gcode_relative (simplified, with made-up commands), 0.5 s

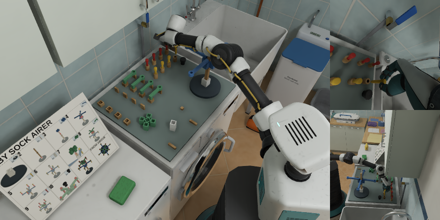R 476 -772 984, -26 -14 -96, 50 -86 -2, 9, tips 15 32 124, 24 55 125, 6 58 126, -10 41 57, -21 41 52. Base. Camera 353 383 1901, 9 -61 -79, -99 -15 0

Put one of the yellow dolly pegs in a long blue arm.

G91 G1 X-11.7 Y6.6 Z25.3 A1.4 B-2.4 C2.3 S0.0
